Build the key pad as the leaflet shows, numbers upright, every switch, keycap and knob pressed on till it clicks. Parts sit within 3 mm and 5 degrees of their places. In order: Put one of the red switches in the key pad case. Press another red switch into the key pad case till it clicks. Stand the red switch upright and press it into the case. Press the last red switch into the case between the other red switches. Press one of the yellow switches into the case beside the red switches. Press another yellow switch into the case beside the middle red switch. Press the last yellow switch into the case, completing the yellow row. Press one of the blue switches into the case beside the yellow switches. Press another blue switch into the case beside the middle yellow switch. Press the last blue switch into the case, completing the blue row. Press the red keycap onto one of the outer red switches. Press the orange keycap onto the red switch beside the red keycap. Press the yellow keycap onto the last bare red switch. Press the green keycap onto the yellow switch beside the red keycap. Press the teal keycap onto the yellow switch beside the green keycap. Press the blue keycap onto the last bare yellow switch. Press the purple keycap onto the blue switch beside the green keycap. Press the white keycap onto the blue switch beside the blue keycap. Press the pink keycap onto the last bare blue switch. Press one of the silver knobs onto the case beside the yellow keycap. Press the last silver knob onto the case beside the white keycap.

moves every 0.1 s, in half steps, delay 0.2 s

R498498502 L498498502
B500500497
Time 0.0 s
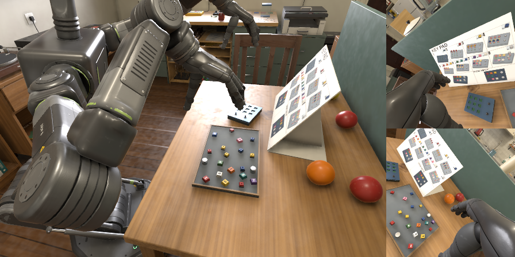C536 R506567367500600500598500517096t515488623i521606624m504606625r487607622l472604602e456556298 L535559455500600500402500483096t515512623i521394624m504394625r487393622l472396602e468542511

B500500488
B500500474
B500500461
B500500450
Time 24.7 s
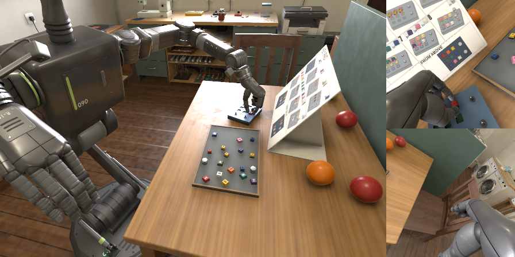C536 R445566308500600500587500451096t515488623i521606624m504606625r487607622l472604602e363556286 L553630455492599487416501554006t515469624i516440626m507456572r491459564l479461557e481565528

hold
hold
L498492500t500502500
L498482500
L498478500508500495500t501495500i501506500m500500502r500501503l500500502
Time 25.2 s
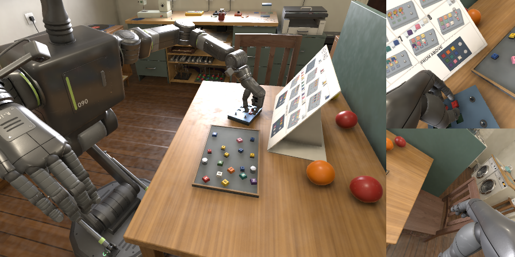C536 R445566308500600500587500451096t515488623i521606624m504606625r487607622l472604602e363556286 L553630455492599487416501554010t515472624i515439626m507456572r491459564l479461557e481565528

L498482496523500488500
L498490494527500486500i501507499l500500502
L498496494517500489500t500496500i501507499
L498502500t500496500
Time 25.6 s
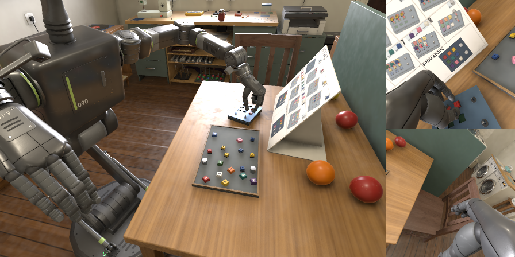C536 R445566308500600500587500451096t515488623i521606624m504606625r487607622l472604602e363556286 L553627456497600495416500554004t515469624i516444626m507456574r491460566l479461559e482565528

L498506500
L500510502t500496500
L500514502t500496500
L498516504t500496500
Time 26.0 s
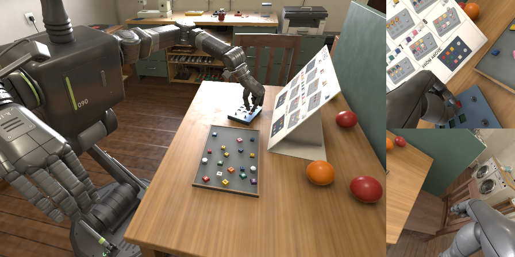C536 R445566308500600500587500451096t515488623i521606624m504606625r487607622l472604602e363556286 L553627455500600500416500554000t515464624i517449625m507456574r491460566l479461560e482565528

L498518504t500499500
L498520504t500499499m500500499r499499498l500500499
L498520504502500502500
Lm500501498l500500498
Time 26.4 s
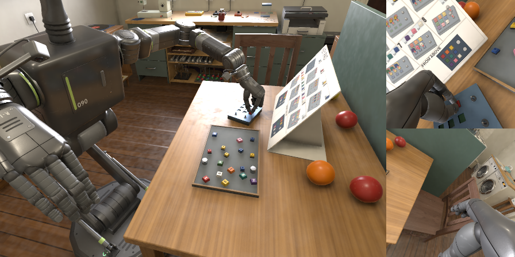C536 R445566308500600500587500451096t515488623i521606624m504606625r487607622l472604602e363556286 L553629456501600499416501554000t515463625i517449625m507456574r491460566l479461560e482566528

Lr500500499
hold
L496514504
L496498502t500499500
L496480500t500501500i500499500
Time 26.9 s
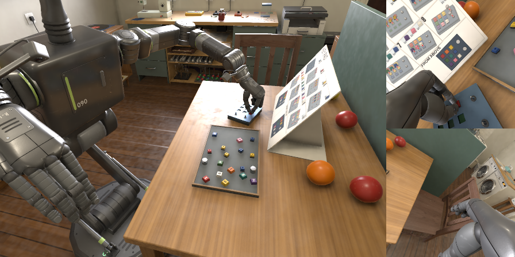C536 R445567308500600500587500451096t515488623i521606624m504606625r487607622l472604602e363556286 L554629456501600500416501554000t515463624i517449625m507457572r490460564l478461558e482566527

L498472498500506502500t500502500i500499500m500500501
L498468500500516500500t500503500i500498500
L500472502500534500500t500508500i499490500r500500501l500500501
L502478506500552500500t500511500i498485500m500500501
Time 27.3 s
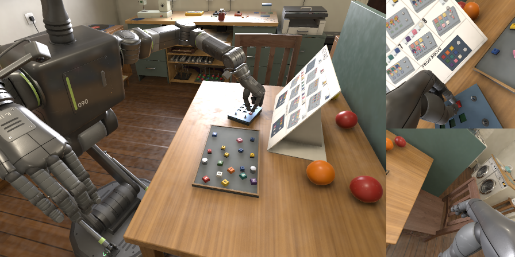C536 R446567308500600500587500451096t515488623i521606624m504606625r487607622l472604602e363556286 L553626456500600500417500555000t515464624i517448625m507457572r490460564l478461558e482565528

L507486512500566500500t500508500r500500502l500500502
L511490513500572500500t500503500m500500501
L511492515500574500500l501500501
L511494513498574500500
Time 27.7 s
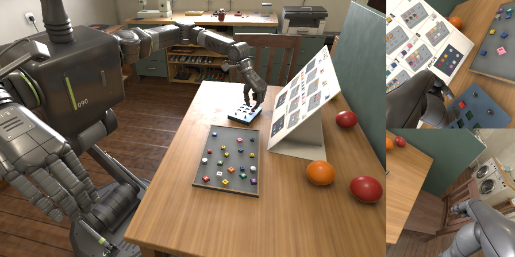C536 R445566308500600500587500451096t515488623i521606624m504606625r487607622l472604602e363556286 L554623457500600501440499580014t515474624i515434625m507457573r490460566l478461559e483565527

L509496515498568500500
L507496514498560500500
L505498510500544500500e526504472
L502500506500530500500
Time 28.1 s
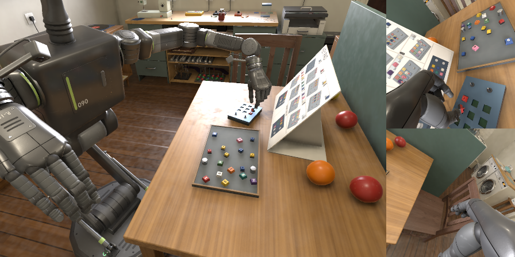C536 R446566308500600500587500451096t515488623i521606624m504606625r487607622l472604602e363556286 L556622460500600500482500598014t515473624i515433625m507457574r490460566l479461560e489568521

L500500502502516500500
hold
L498498500
hold
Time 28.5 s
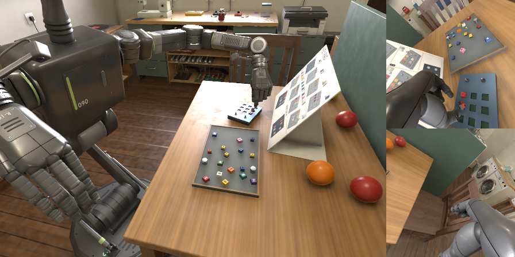C536 R446567308500600500587500451096t515488623i521606624m504606625r487607622l472604602e363556286 L557622461499600500501500600014t515473624i515433625m507457574r490460566l479461560e492568518

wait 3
L498498502
hold
hold
L498498500
hold
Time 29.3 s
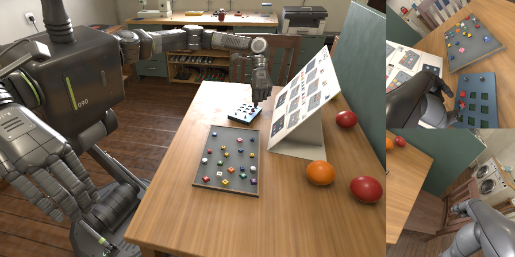C536 R446566308500600500587500451096t515488623i521606624m504606625r487607622l472604602e363556286 L557622461499600500501500600014t515473624i515433625m507457574r490460566l479461560e492568518

hold
L498496500500492498500i500501500
L498496498500482498500t500499500i500502500m500500499r500500499l500500499
L496496498500466500500t500500501i500501500m499500500r500500499l500500499
L496498498500456500500t500499500i500501500m500500499
L496502500500446500500t500499500m500500501r500500501l500500501
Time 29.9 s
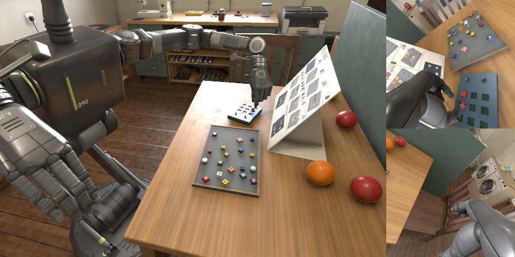C536 R446567308500600500587500451096t515488623i521606624m504606625r487607622l472604602e363556286 L557622461500600500490500599013t515473624i515434625m506457573r490460566l479461559e490568520

L496502500500438498500t500498500i500502500r500501500l501500500
L496502498500436498500m500500499r500500499l500500499
L496500496498436498500i499500500m500499500r500500501l501500500
L496502496498444500500i500499500r500500501l500500501
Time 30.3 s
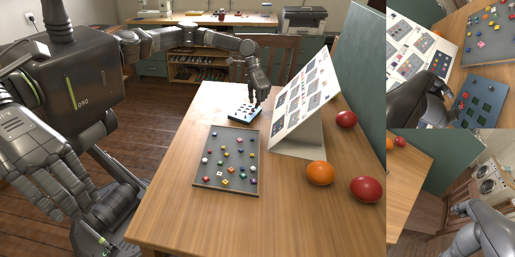C536 R446566308500600500587500451096t515488623i521606624m504606625r487607622l472604602e363556286 L557623461500600501453499588011t515472624i515436625m507457574r490460565l479461559e484566526

L496502498498452500500r500500501
L498502498500464500500
L498504500500476500500
L500508500500488500500
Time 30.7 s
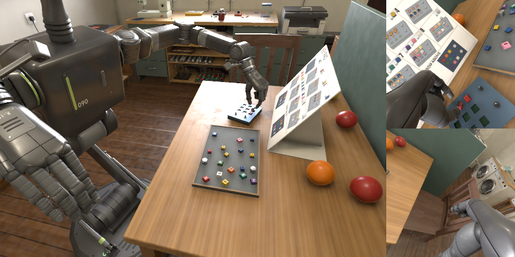C536 R445566308500600500587500451096t515488623i521606624m504606625r487607622l472604602e363556286 L556624461500600500427500569011t515471624i515435625m507456574r490460566l479461560e481564529

L498514500
L498516498
L498518500
L500518500
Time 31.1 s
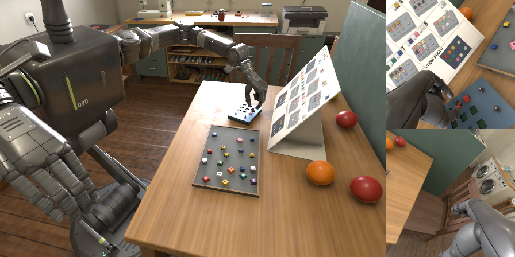C536 R446566308500600500587500451096t515488623i521606624m504606625r487607622l472604602e363556286 L556626461500600500424500565011t515471624i515435625m507456574r490460566l479461560e481565529

L500516500t500497500i500503500
L498510500t500495500i500505500
L498502500t500495500
Lt500495500i501505500
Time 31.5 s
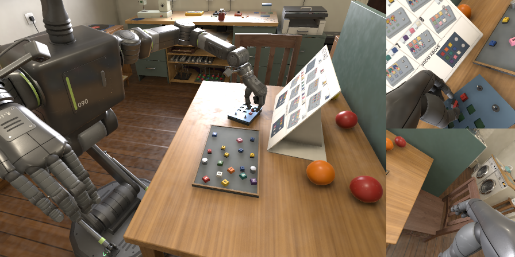C536 R446566308500600500587500451096t515488623i521606624m504606625r487607622l472604602e363556286 L556630460500600500424500565008t515469624i515437626m507456574r490460566l479461560e482566528

Lt500498500
Li500503499r500500499l500500499
Lt500499499m500500499r500500498
Lm500500498l500500498
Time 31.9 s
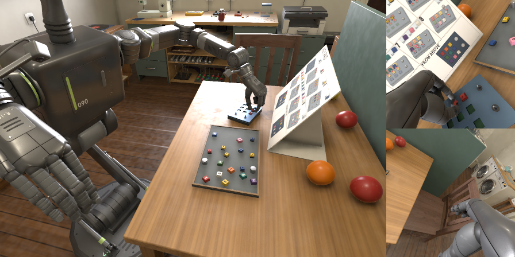C536 R446566308500600500587500451096t515488623i521606624m504606625r487607622l472604602e363556286 L556629461500600500424500565005t515467625i516439626m507456574r490460566l479461560e481565528

hold
hold
Li500501500r500499499
L498496500
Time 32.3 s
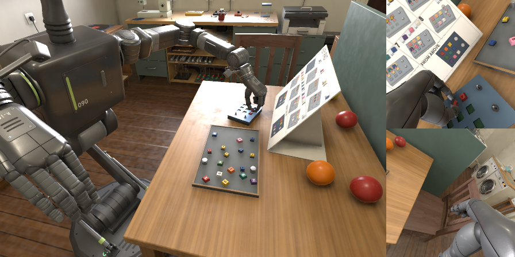C536 R446566308500600500587500451096t515488623i521606624m504606625r487607622l472604602e363556286 L556630460500600500424500565005t515468624i515439625m507456572r490460564l478461558e481566528

L498492500
L500484500
L500476500t500497499i500502499
L498472500
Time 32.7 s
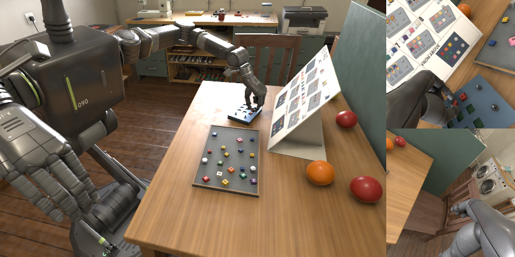C536 R446566308500600500587500451096t515488623i521606624m504606625r487607622l472604602e363556286 L556629461500600500424500565005t515467624i515439626m507456572r490459564l478461558e481565528

L496472498
L487478485t500498500
L474484466
L453490437
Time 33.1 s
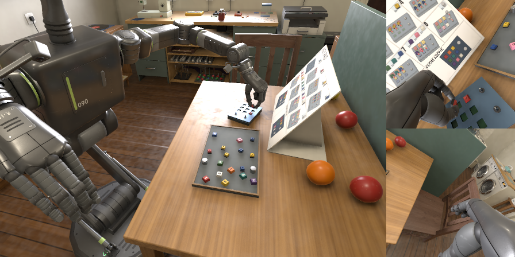C536 R446566308500600500587500451096t515488623i521606624m504606625r487607622l472604602e363556286 L555624460500600500424500565005t515467624i515439625m507456572r490459564l478461558e481565529

L438492416
L423496399
L418498393e534510470
L423500397
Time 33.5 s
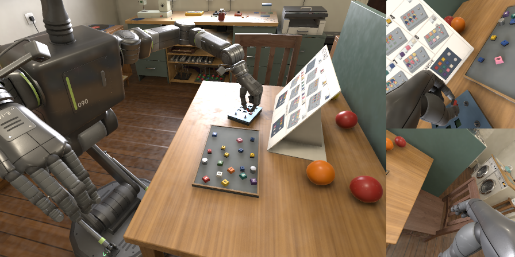C536 R445566308500600500587500451096t515488623i521606624m504606625r487607622l472604602e363556286 L545623446500600500424500565005t515467625i515439625m507456572r490459564l478461558e483566527

L432500411
L447504434
L465508458498500502500
L485514481487500513500
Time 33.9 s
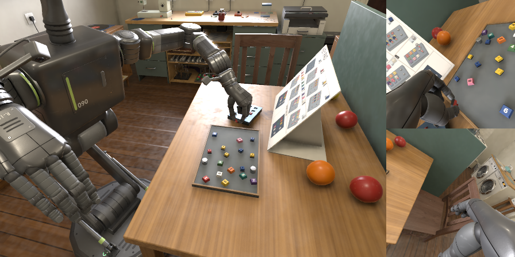C536 R445567308500600500587500451096t515488623i521606624m504606625r487607622l472604602e363556286 L532623428500600500424500565005t515467625i515439625m507456572r490459564l478461558e490568520

L498518498474500524500
L505518508464500531500
L505518510462500531500
L505518510460500533500
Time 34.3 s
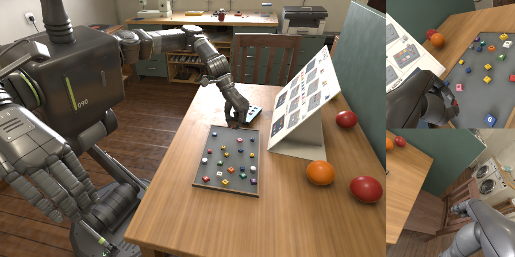C536 R446567308500600500587500451096t515488623i521606624m504606625r487607622l472604602e363556286 L530627426488598487424499565005t515467625i515439625m507456572r490459564l478461558e489569521

L507518508464500531500
L506516506475498520500
L502512502
L498508500
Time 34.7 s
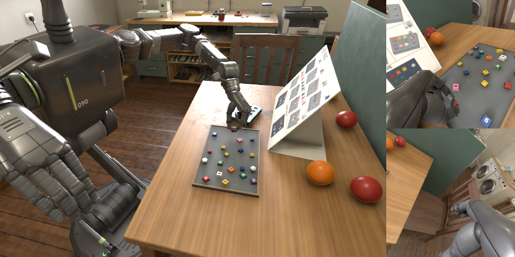C536 R446566308500600500587500451096t515488623i521606624m504606625r487607622l472604602e363556286 L530630426470589465424499565005t515467625i515439625m507456572r490459564l478461558e486570524

L498508500i500501500
Lt500499500
Lt500501500i500499500
L498498500t500502500i500499500
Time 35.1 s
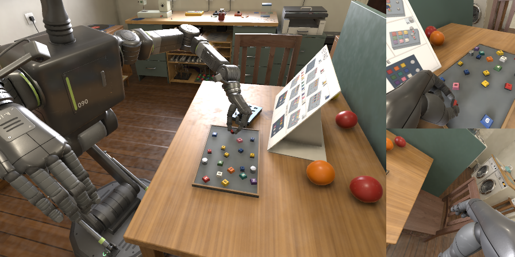C536 R445567308500600500587500451096t515488623i521606624m504606625r487607622l472604602e363556286 L530632426469588464424500565005t515467625i515439625m507456572r490459564l478461558e486570524

Lt500502500i500498500
Lt500503500i500497500
Lt500503500m500500501r500500501l500500501
hold
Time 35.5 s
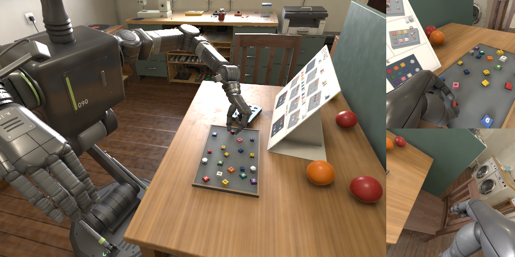C536 R445566308500600500587500451096t515488623i521606624m504606625r487607622l472604602e363556286 L530632426469588464424500565008t515470625i516437625m507456572r490459564l478461558e486570524

Lm500500502r500500502
Ll501500501
hold
hold
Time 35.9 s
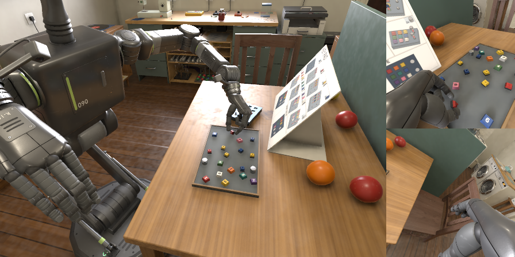C536 R446567308500600500587500451096t515488623i521606624m504606625r487607622l472604602e363556286 L530632426469588464424500565011t515472625i516435625m507456574r490459565l478461559e486570524

L500496500
L500484500r500501500
L498474500502500498500
L496472498513500487500
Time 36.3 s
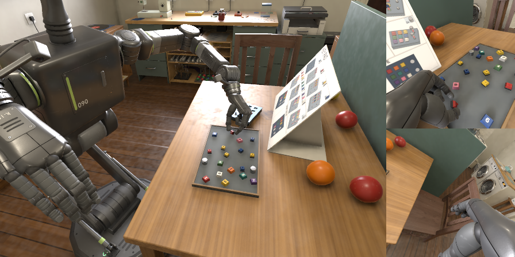C536 R446567308500600500587500451096t515488623i521606624m504606625r487607622l472604602e363556286 L530631426469588464424500565011t515472625i516435625m507456574r490459566l479461559e486570524

L492478495527502478500
L493480492536500469500
L493484492538500467500
L493484492538500467500e524498476
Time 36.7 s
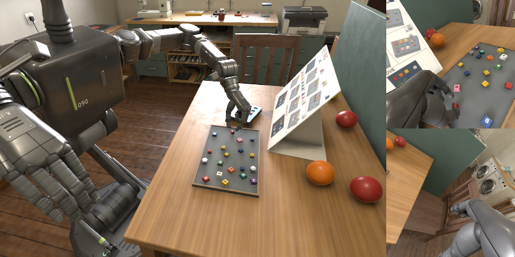C536 R445566308500600500587500451096t515488623i521606624m504606625r487607622l472604602e363556286 L530627426480595478424500565011t515472625i516435625m507456574r490460566l479461559e487569523

L493486492536500469500
L498488496525500478500
hold
hold
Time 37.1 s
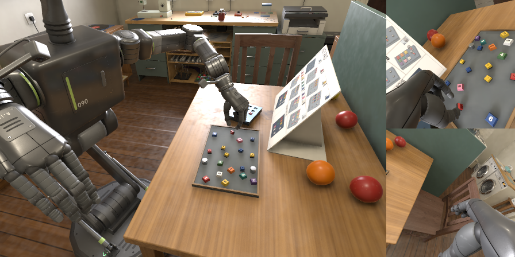C536 R445567308500600500587500451096t515488623i521606624m504606625r487607622l472604602e363556286 L530625426499600499424500565011t515472625i516435625m507456574r490460566l479461559e491569518

L498498500
hold
L498498500500504500500t500502500i500497500
L498498500500514500500
L498502502500526500500
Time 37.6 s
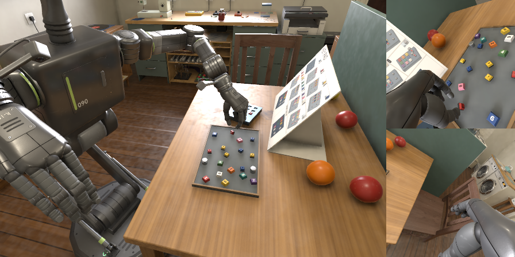C536 R445567308500600500587500451096t515488623i521606624m504606625r487607622l472604602e363556286 L530625426500600500424500565012t515472625i516435625m507456574r490460566l479461559e492569518

L498506504500536500500i499499500
L498508504500536500500
L498508502498530500500
L496508500507520491500
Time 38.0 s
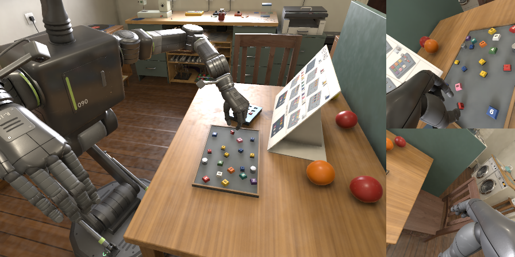C536 R445567308500600500587500451096t515488623i521606624m504606625r487607622l472604602e363556286 L530626426500600500439500579014t515473625i515433625m507456574r490460566l479461559e490569520

L492506499520510473500
L488502495531502454500
L487500493532500446500
L489500493534500445500
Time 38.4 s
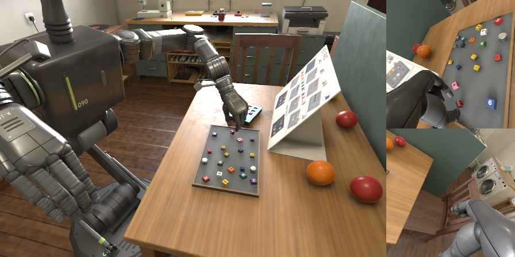C536 R446567308500600500587500451096t515488623i521606624m504606625r487607622l472604602e363556286 L529628426515598511446499584014t515473625i515433625m507456574r490460566l479461559e492570518

L489502493534500445500e535526449
L490502495534500445500
L492502495534500445500
L494506496527498456500
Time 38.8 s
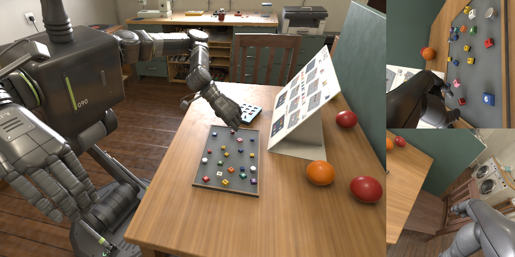C536 R445567308500600500587500451096t515488623i521606624m504606625r487607622l472604602e363556286 L529627426548582531446500584015t515473625i515433625m507456574r490460566l479461559e498575509

L496512496516500475500
L498516500
L498518502
L498520502
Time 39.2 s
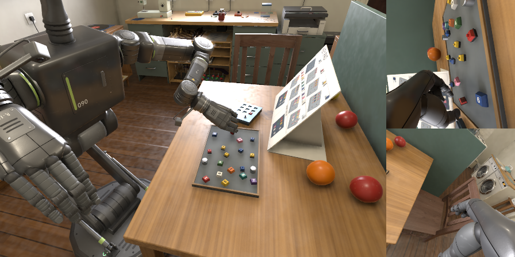C536 R445567307500600500587500451096t515488623i521606624m504606625r487607622l472604602e363556286 L529629425563567540446500584015t515474625i515433625m507456574r490460566l479461559e501580502

L500518502
L500514502t500494500i500505500
hold
L498502500t500494500i501505500
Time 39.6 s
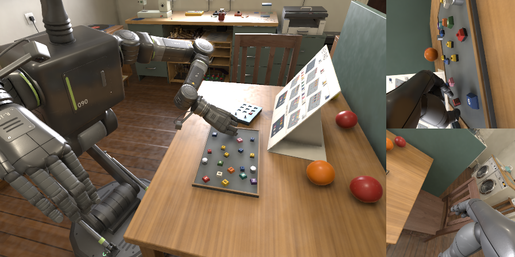C536 R445567308500600500587500451096t515488623i521606624m504606625r487607622l472604602e363556286 L529633425563566540446500584013t515473625i515433625m507456574r490460566l479461559e500582502

Lt500495500i501505500
Lt500495500i501505500
Lt500497500i500505500
Lt500498499i500502499
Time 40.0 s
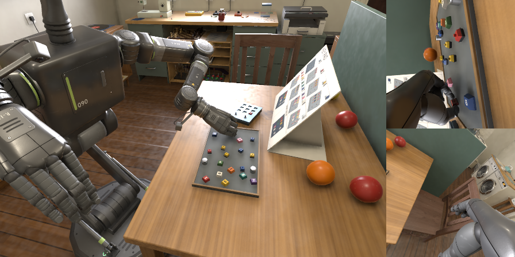C536 R445567307500600500587500451096t515488623i521606624m504606625r487607622l472604602e363556286 L528633425563567540446500584004t515467625i516439626m507456574r490460566l479461559e500582502

Lm500501499r500499499l500500499
Lm500501498r500499498
hold
hold
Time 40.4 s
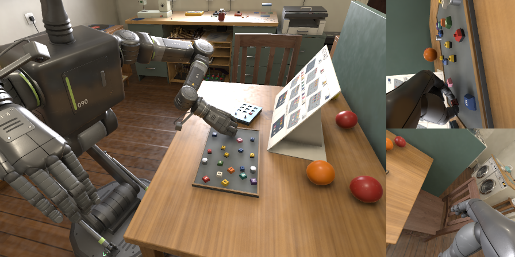C536 R445567307500600500587500451096t515488623i521606624m504606625r487607622l472604602e363556286 L528633425563567540446500584004t515466625i516439625m507457573r490459565l479461559e500582502

hold
L500496502
L500494502
L500488502
L498482500
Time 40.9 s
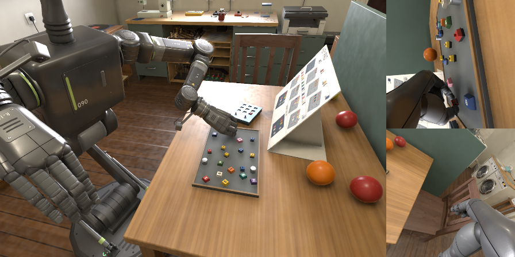C536 R445567307500600500587500451096t515488623i521606624m504606625r487607622l472604602e363556286 L529633425563567540446500584004t515466624i516439625m507457572r490459564l479461558e500582502

L500480502493500511500
L504484504480500529500
L508488505469498548500
L509492507464498557500
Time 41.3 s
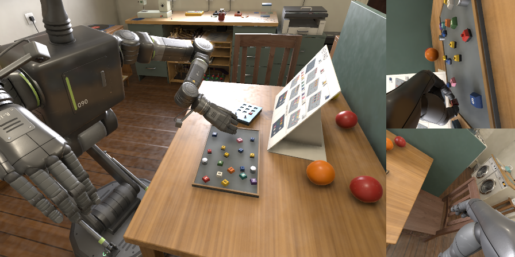C536 R445567307500600500587500451096t515488623i521606624m504606625r487607622l472604602e363556286 L529630425558573537446500584004t515466624i516439625m507457572r490459564l479461558e499580505

L509494507462500557500
L509494507462500557500
L511494507462500557500e473468538
L510498505462500557500e480474527
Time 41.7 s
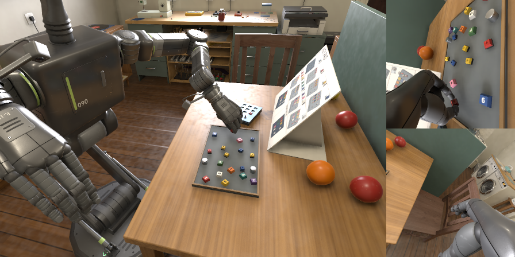C536 R445567308500600500587500451096t515488623i521606624m504606625r487607622l472604602e363556286 L529630426526595517446499584004t515466624i516439625m507457572r490459564l479461558e493572516

L511498507462500557500m500500499l500500499
L511502507464500557500
L511500507464500557500
L510504505462500557500
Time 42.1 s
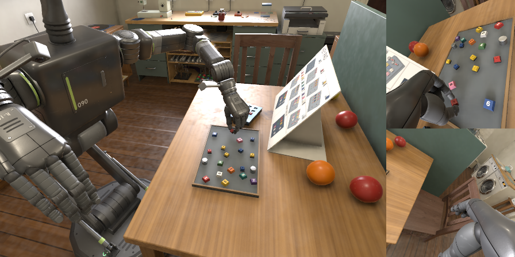C536 R445567308500600500587500451096t515488623i521606624m504606625r487607622l472604602e363556286 L530630426489599494446499584004t515466624i516439625m507457572r490459564l479461558e490569520

L506504504469500546500
L502506500482500525500
L498506498
L496508498
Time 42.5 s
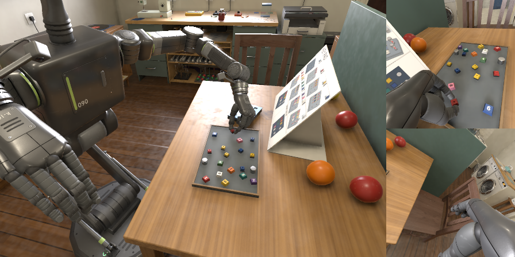C536 R446567308500600500587500451096t515488623i521606624m504606625r487607622l472604602e363556286 L531631426461589475446500584004t515466624i516439625m507457571r490459564l479461558e491572519

L496506500t500499500i500501500
Lt500499500i500501500
Lt500501500i500499500
Lt500502500i500498500
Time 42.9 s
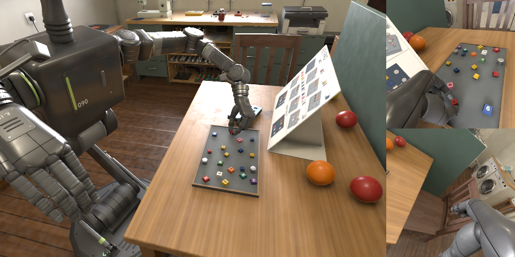C536 R446567308500600500587500451096t515488623i521606624m504606625r487607622l472604602e363556286 L530633426461588475446500584004t515467625i515439626m507457571r490459564l479461558e491573518

Lt500503500i500497500
Lt500503500i500497500
Lt500505500i499496500m500500501r500500501l500500501
Lm500500502
